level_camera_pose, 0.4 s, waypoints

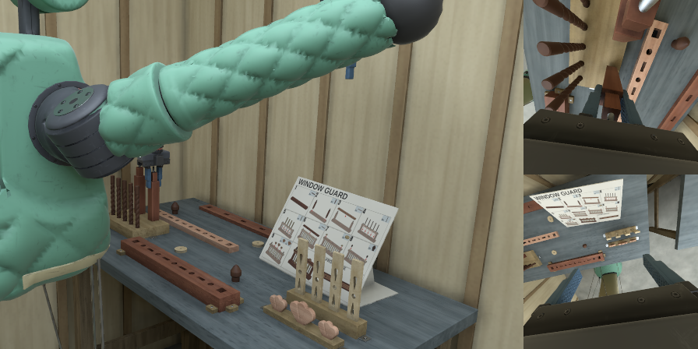R 173 43 1343, 0 100 0, 67 0 -74, 110. L -374 491 1898, 0 100 0, 74 0 67, 32. Base. Camera 666, 1 22 97, 100 -5 0
R543511586500600500567500426110 L406623725500600500574500567032 B500500500

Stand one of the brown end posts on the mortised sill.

L407622725500600500574500567022
